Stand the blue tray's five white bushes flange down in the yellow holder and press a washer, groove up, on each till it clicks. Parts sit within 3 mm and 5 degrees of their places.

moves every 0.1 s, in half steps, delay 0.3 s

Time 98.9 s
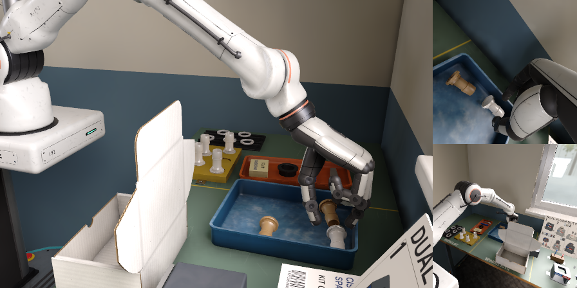C521 R556606423497598483599500487023t521535676i522597678m509562605r486557594l469555584e441496475

R499500506
hold
R500498503
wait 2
R498510497500498500500
R496520495500496500500
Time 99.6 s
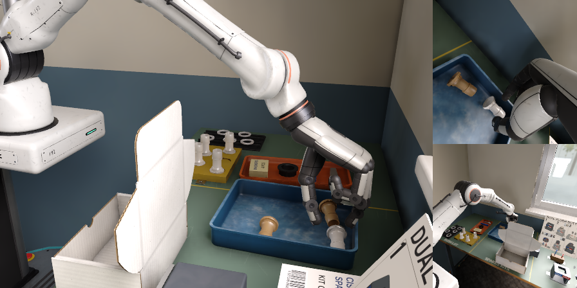C521 R556606423498598483599500487023t521535676i522597678m509562605r486557594l469555584e441496476

R493524498
R491522502
R490522503
R488524501
R490518500
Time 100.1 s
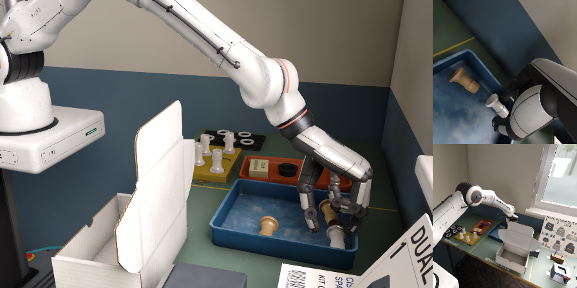C521 R556610423498598483599501489023t521535676i522597678m509562605r486557594l469555584e441497475

R490522500i499502501
R496512501
hold
hold
hold
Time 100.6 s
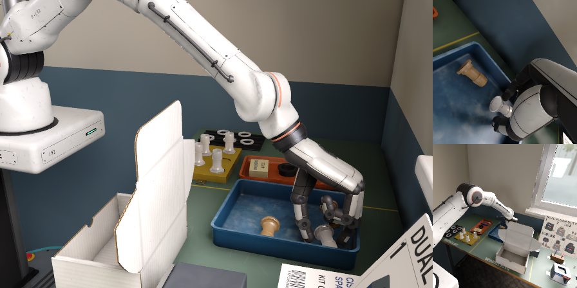C521 R553616423498598483599500489023t521535676i521597678m509562605r486557594l469555584e442498474

hold
hold
hold
R499496498
hold
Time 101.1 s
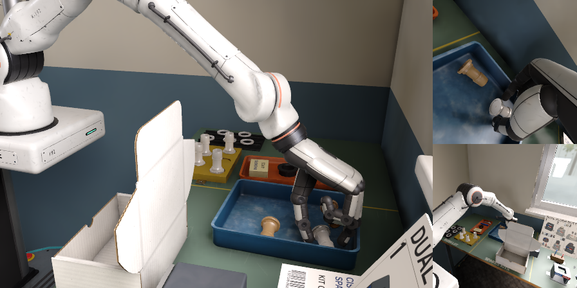C521 R553616423498598483599500489023t521535676i521598678m509562605r486557594l469555584e442498474

hold
hold
R497500500t500504500i500493499
hold
Rt500504500i500494500
Rt500504500i500496500
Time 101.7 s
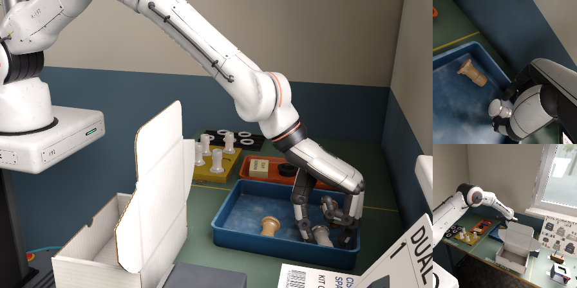C521 R554616423498598483599500489023t521535676i521598678m509562605r486557594l469555584e442498474

Ri500496500
Rt500504500i501495500
Rt500504500i501495500
Rt500504500i501495500
Rt500502499i500497499
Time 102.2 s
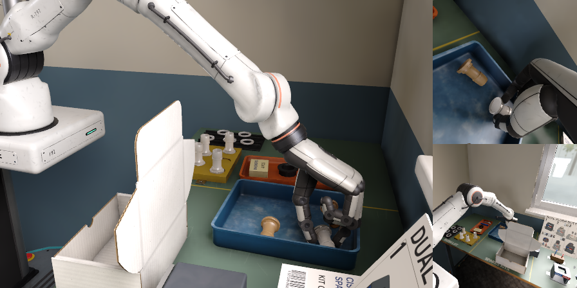C521 R553616423498598483599500489013t521541676i522590678m509562605r486557594l469555584e442498474

R498496501503500500500t500506498i500493497m500500497r500501497l501501498
R500482500514510505500t501511497i501489496m500499495r500500496l501501496
R498466497523524510500t501512497m500500495r500500496
R493464498530536515500t501512497m500500495r500500496l501501496
R490470500529542518500i502490497m500500496r500500496l501501497
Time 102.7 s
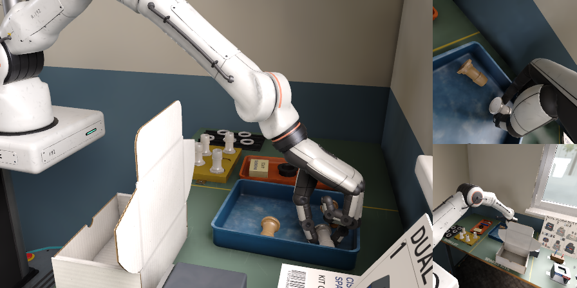C521 R553616423497599485599501488009t522543676i522585678m509562604r486557592l470556583e442498474

R487476503528546519500m500500496r500500496l501501497
R484478505525548519500m500500496r500501496l500501497
R482480506522550518500m500500496r500501496l500501497
R481484508519550518500m500500496r499501496l500501497
R478486507516552518500m500500496r499501497l500501497
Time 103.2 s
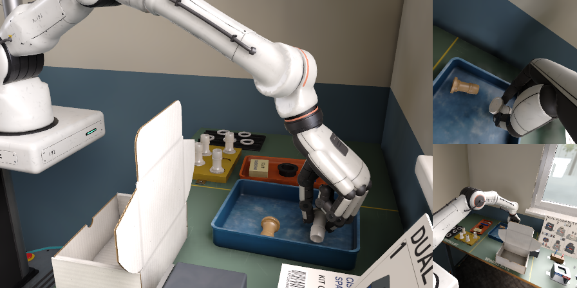C521 R551608425483597515587522456009t522544676i523585678m509562597r486557586l470557577e444503472

R476486509514554517500
R475488510511554517500m500501497r500502498
R473492511511552517500
R473492514508552517500
R471494515507554515500m500501500r499502499
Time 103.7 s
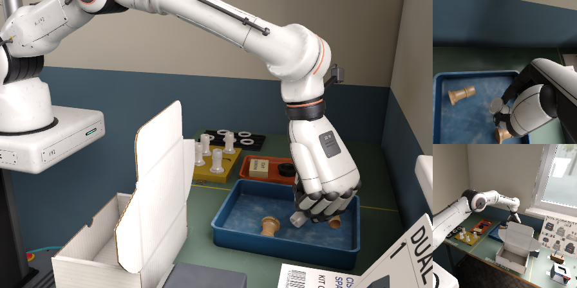C521 R545604428483590540552542426009t522544676i523585678m509562591r486559581l469559573e445506471

R471494515504554515500
R471496515504554515500
R472494517504554515500
R470496516503556513500
R469498519501556514500
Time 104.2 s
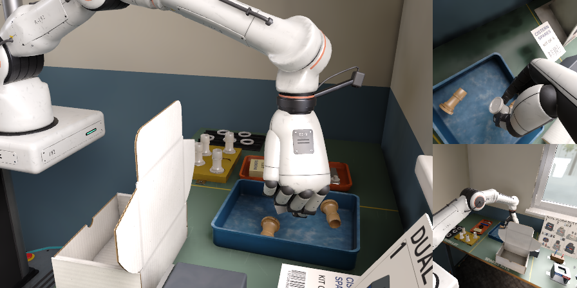C521 R539602431496586551504551414009t522544676i523585678m510564589r485561580l469559572e445504473

R471500518501554514500
R472500519501554514500
R472502519500554513500
R473502521500554513500
R473504521500554513500
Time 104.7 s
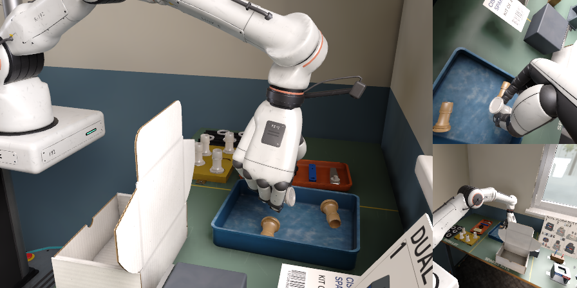C521 R532601435514586549454550427009t522544676i523585678m510564589r485561580l469559572e444501475

R476504519500554513500
R478506520501554514500
R478508520501554514500
R480510520501554514500
R482512519502554516500
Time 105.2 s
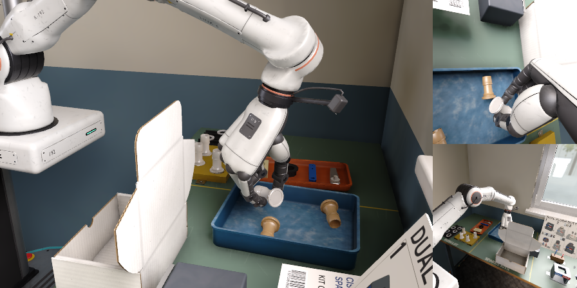C521 R527603439528589537418542461009t522544676i523585678m510564589r485561580l469559572e444499476

R484512518502554516500
R485516517502554516500
R488514517504554518500
R491518515505554519500
R494518512505552519500
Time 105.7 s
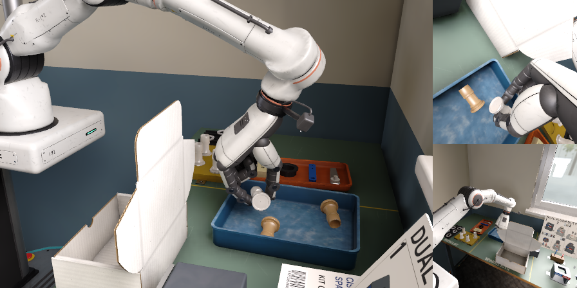C521 R522606443531592523405531503009t522544676i523585678m510564589r485561580l469559572e445502475

R497520512506552518500
R499520511508552519500
R500524510509548518500
R502526509509544518500
R501516504506526511500
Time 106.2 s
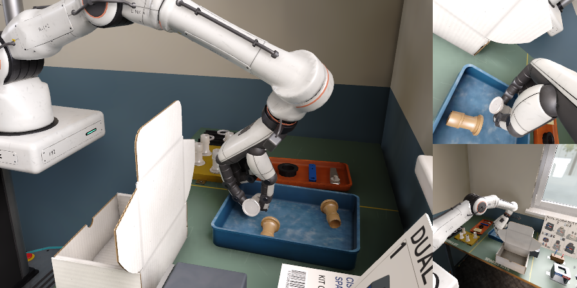C521 R520612446521597511418511556009t522544676i523585678m509564589r485561580l469559572e449512471

hold
R500496500500500497500
R498498501
hold
Rt501509498i500492498
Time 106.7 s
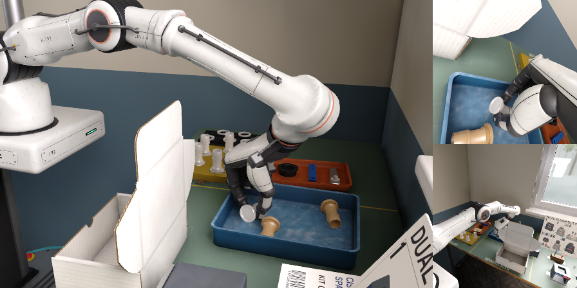C521 R520616448512599511434500575009t522544676i523585678m510564589r485561580l469559572e451523467

Rt500503499i500497499
Rt500499500i500501500
Rt500498500
Rt500498500i500502500
Rt500498500i500502500
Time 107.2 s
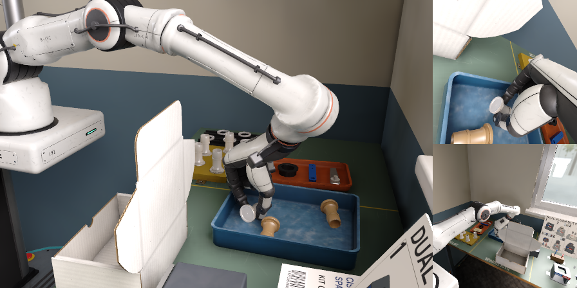C521 R520616448513599511434500575010t522544676i522586678m510564589r485561580l469559572e450523467

Rt500495500i500507500m500499502r500499502l500499502
Rt500495500i499508500m500501505r500500505l501497504
Ri499507500m499500507r500499506l501497507
Rt500498500m500496508r501495506l501499505
R498496501500498500500m500498509r500496506l500500503
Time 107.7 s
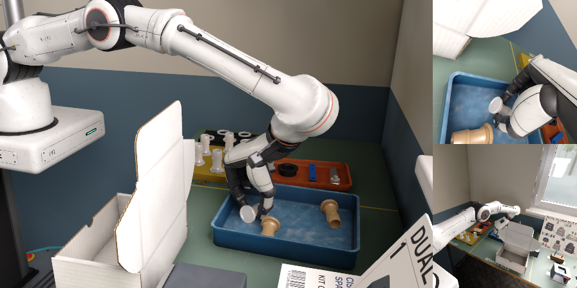C521 R520616448513599511434500575016t522540676i522590678m510564590r485561580l469559573e450523467

R498486501497482500500r500499506l501500502
R498478501493466498500m499502505r500501505l500500502
R497480505492454499500m499500503r500500503l501500502
R495486507493446501500r500500502l500500502
R496492508494442502500l501500502
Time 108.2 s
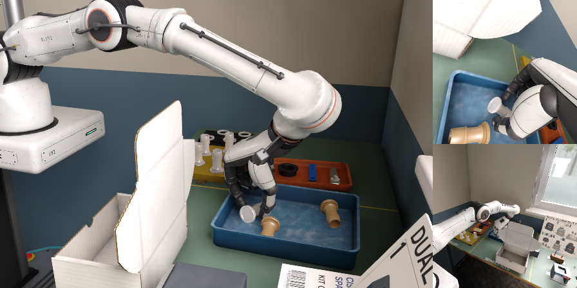C521 R520614448513599511428501569022t521536676i522597678m509562603r486557591l469556581e451523468

R496492508497442505500l500500502
R498490507499444506500
R499490506501444507500
R499490506503442508500
R499492506505444509500
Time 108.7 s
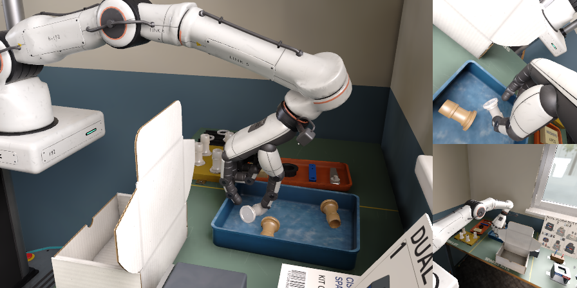C521 R520611449507599512405504530022t521536676i522597678m509561605r486557594l470556583e455523475

R501490504506444511500
R504490505507444512500
R504492505509444511500
R504490505509444511500
R505488503510446513500
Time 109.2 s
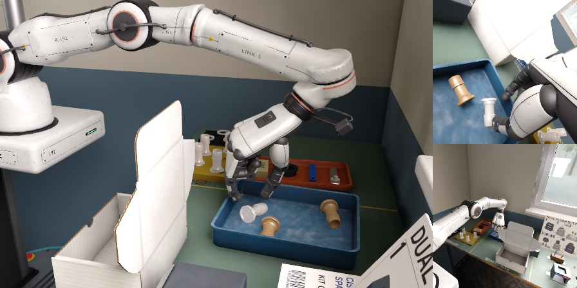C521 R520608450493598517403497477022t521536676i522597678m509561605r486557594l469556584e458525483

R507490505508448514500
R505492503510448515500
R507490505511446514500
R507490505510448515500
R509490505510446515500
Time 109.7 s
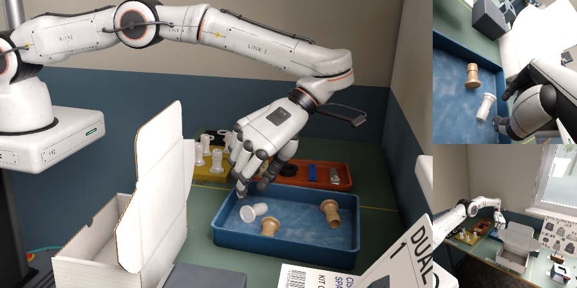C521 R521606452470594517432491428022t521536676i522597678m509561605r486557594l469556584e460525489

R511490507510446515500
R511490507508448517500
R511490507507448515500
R511494507507448515500
R512496509505446516500
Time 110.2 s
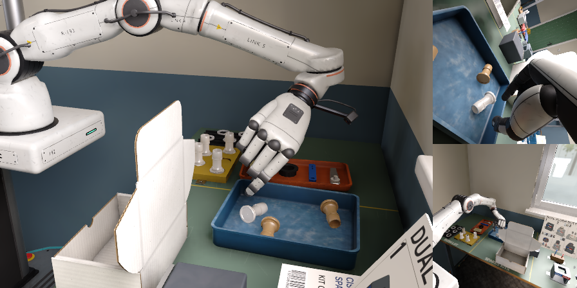C521 R522603453449586506477493403022t521536676i522597678m509561605r486557594l469556584e460519496

R512500509504446518500
R509506511502446516500
R506510511501448514500
R503514510500448516500
R501514507498448514500
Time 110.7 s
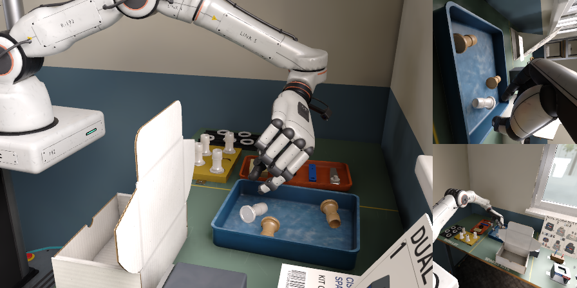C521 R525602453437575481528499404022t521536676i522597678m509561605r486557594l469556584e457510502

R499518508495448514500
R497518510495456509500
R497514505498474504500
hold
hold
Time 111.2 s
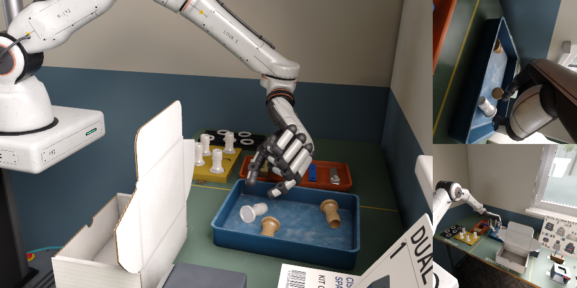C521 R527606454443565449570505429022t521536676i522597678m509561605r486557594l469556584e452500508

R497498500
hold
hold
R498498497
hold
hold
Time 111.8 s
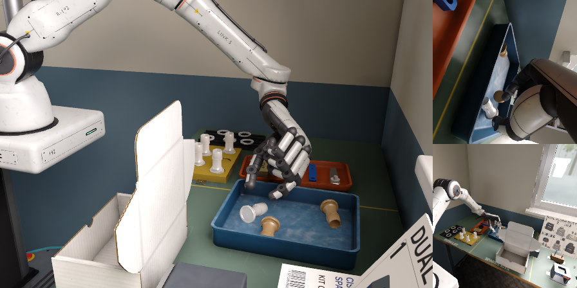C521 R527607455446564445575506434022t521536676i522597678m509561605r486557594l469556584e451498509

hold
R499522498498502501500
R500546497
R500552497500502500500
R499536498
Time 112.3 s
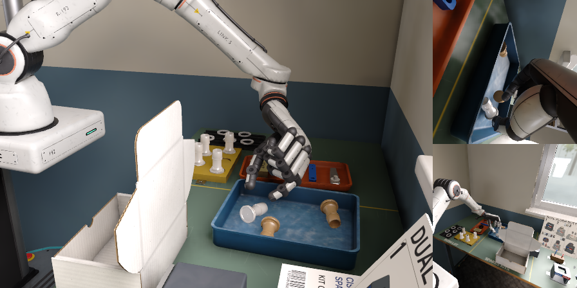C521 R527607454446564445574505433022t521536676i522597678m509561605r486557594l469556584e451498509

R497518500
hold
hold
R499498498t500502500i500498500
R499500498t500504500i500496500
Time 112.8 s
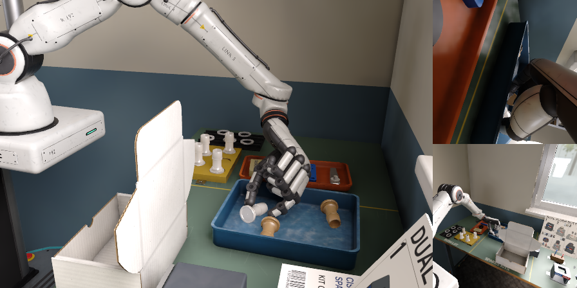C521 R527618454445564446573506432022t521536676i522597678m509561605r486557594l469556584e455505509

hold
Rt500503500i500496500
Rt500503500i500496500
Rt500503500i500496500
Rt500503500i500495500
Rt500503500i500495500
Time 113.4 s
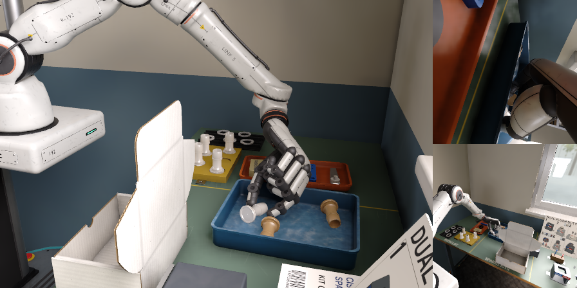C521 R527618454445564446574506433017t522540676i522594678m509561605r486557594l469556584e455505508

Rt500503500i500495500
R498492501t499503500i500495500
R498462517511494507500t500503500i500497500
R496430534525488516500t500503499i500496498r500500499l501500500
R495418552538482519500t501507498i501492497m500500496r500500496l501500497
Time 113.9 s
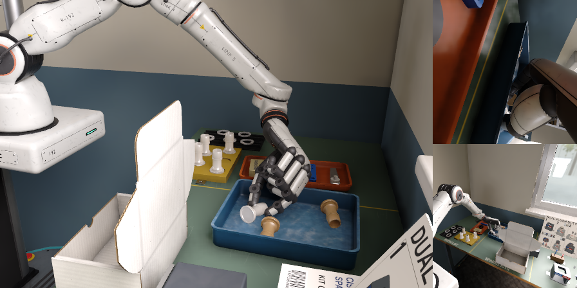C521 R527618454446564446574506433009t522544676i522587678m509561605r486557594l469556584e455505508

R492430565545478518500t501511497i502488496l501501496
R492442570548476516500t501512497m500500495r500500496
R489452570550474515500t501512497m500500495r500500496l501501497
R487462568551474513500i501490497r500500496l501501497
R487470564553476512500m500500496r500501496l500501497
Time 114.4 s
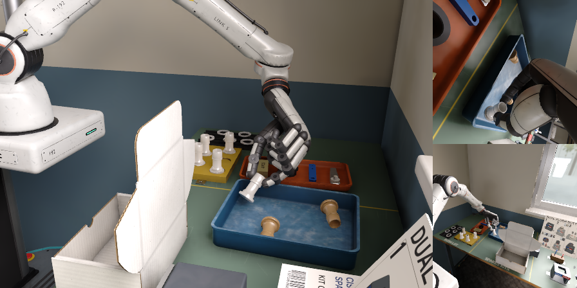C521 R526605463444568453579526444007t522545676i522585678m509562603r486557592l470556582e446491509

R487476558551476510500m500500496r500501496l500501497
R488480555552476508500
R486484554551476506500m500500496r499501496l500501497
R485490550551476506500m500500496l500501497
R485494550551476506500
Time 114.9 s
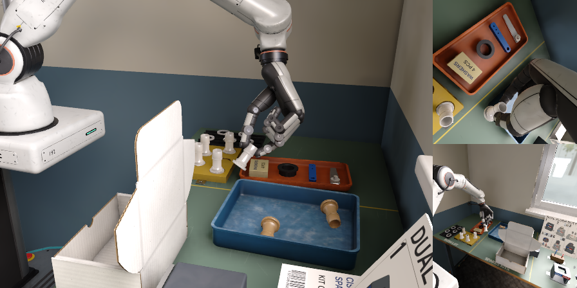C521 R523594484443578472582555487007t521545676i523584678m509562596r486558585l470558576e437482506

R484496548552476505500m500501497r500502498
R483500546551474503500
R482504545551472503500
R481508543552472505500t502512497r500502499
R478512540551472506500
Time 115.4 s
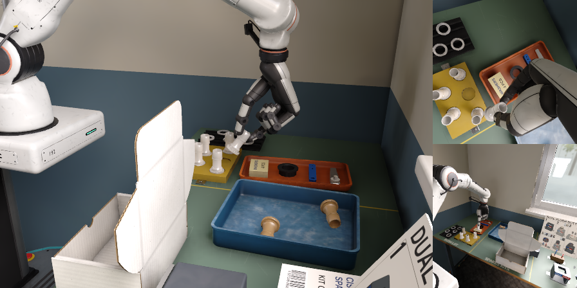C521 R520592500443582494576556533007t521545676i522584678m509563590r486559581l469559573e437482501

R476518534549470505500
R475522530549470505500
R474528523549468505500
R473532514547468504500
R472534507542472505500
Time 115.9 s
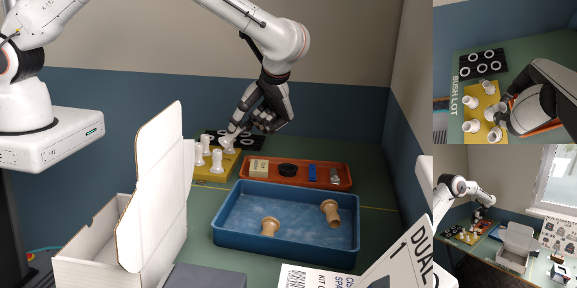C521 R516594511439579511561537569007t522545676i522584678m509563589r486561579l469559573e445491495

R473534501537476504500
R483522498521486504500
hold
hold
hold
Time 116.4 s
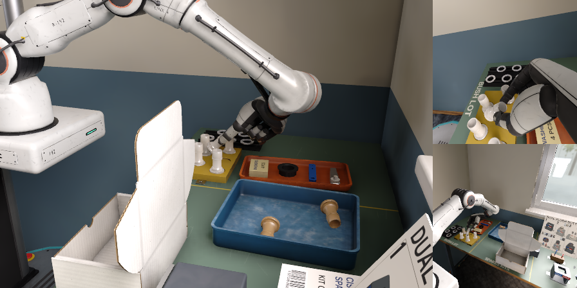C521 R508602516432569524535502594007t522545676i522584678m509563589r486561579l469559573e455510490

hold
hold
R494494499495506487500
R492490499488512471500
R489486499483516465500
R489490499482518464500
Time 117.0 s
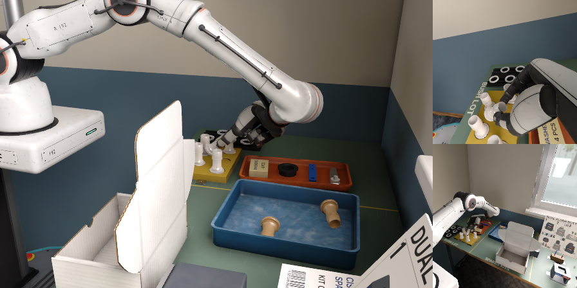C521 R507603516430568524533500594007t522545676i522584678m509563589r486561579l469559573e456513489

R487488500482520464500
R488488501483522465500
R488490504481524466500
R488494504478526466500
R489494506477526467500
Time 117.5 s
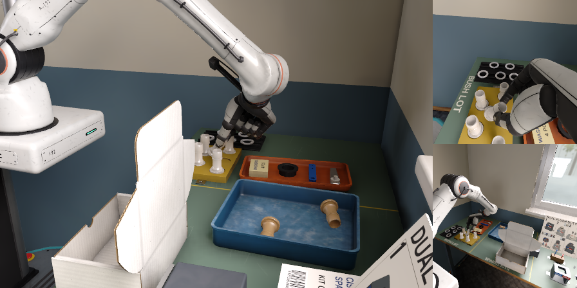C521 R507602516457587522547501588007t522545676i522584678m509563589r486561579l469559573e441488492

R491494507477528470500
R495498507476528473500
R497502505479524476500
R498500501486514485500
R497498500
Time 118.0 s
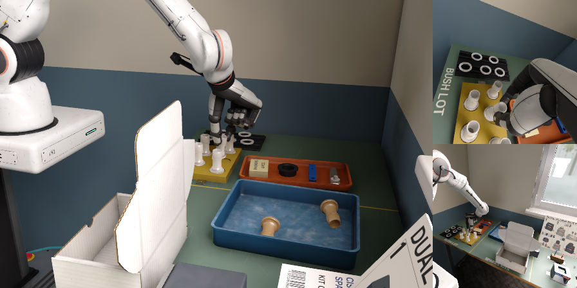C521 R506601517488599510568501574007t522545676i522585678m509563589r486561579l469559573e419469499

R500498500
hold
hold
hold
hold
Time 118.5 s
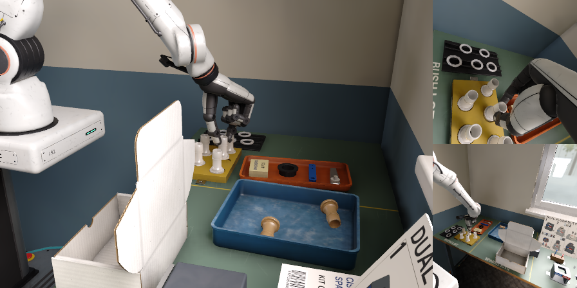C521 R506602517499600501576500565007t522545676i522584678m509563589r486561579l469559573e411465503

R500498500
hold
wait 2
R499508498499500496500
R499516498
R499516498499500498500
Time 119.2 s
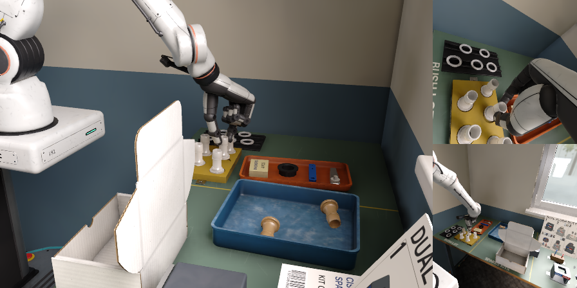C521 R507602517499600500576500565007t522545676i522584678m509563589r486561579l469559573e412465503

R499510498499500498500
R497506500
Rt500512496i501490497
hold
hold
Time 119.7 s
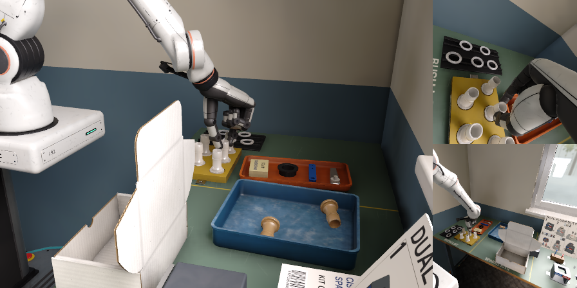C521 R507605517502600499576499565007t522545676i522585678m509563589r486561579l469559573e413466503

Rt501506499i501495499
Rt500500501i500500501
Rt500499500i500501500
Rt500499500i500501499
Rt500498499i499502499
Rt500497500i499502500
Rt500492500i499510500m500499506r500497504l501498503
Rt500487500i500515500r500496505l501497505
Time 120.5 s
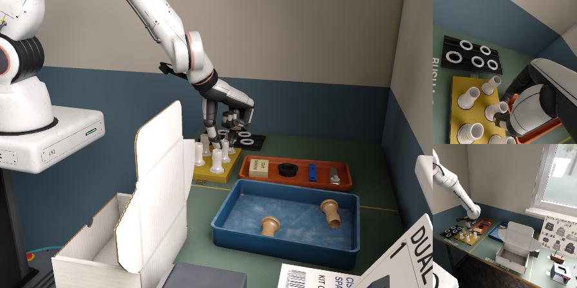C521 R507605517502600499576499565010t522544676i522586678m509563589r486561579l469559573e413466503

Rt500490500m500497507r500498508l501497508
Rm500499508r500499506
Rm500500509l500499505
Rm500501507r500500503
R498478504r500500503l500500503
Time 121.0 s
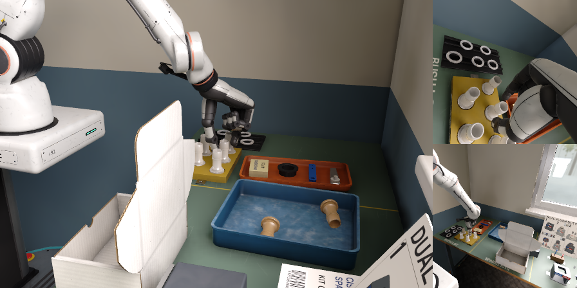C521 R507605517502600499576499565026t521533676i522599678m509562595r486558584l470557577e414466503

R497442510498500501500r500500503l501500502
R504434538498500504500r500500503
R515462577499502506500
R526496604502502506500
R532512609504502505500
